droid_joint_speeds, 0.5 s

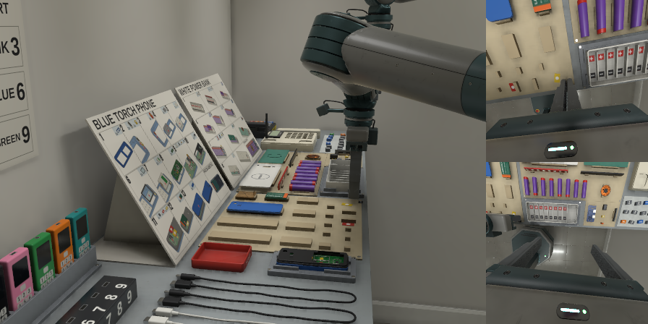R joints -10 126 18 114 125 -81 31, 451 -435 234, 0 0 -100, 0 -100 0, 128. L joints 105 -10 -105 91 -77 73 -78, 472 -195 23, 2 0 -100, 8 -100 0, 4. Torso joints 618. Base. Camera 358 997 412, 30 -92 -26, -95 -31 -1

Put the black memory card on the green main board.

[0.00, 0.00, 0.00, 0.00, 0.00, 0.00, 0.00, 0.00, 0.01, -0.02, 0.02, 0.13, 0.00, -0.04, 0.20, 0.80, 0.000, 0.000, 0.000, 0.000]
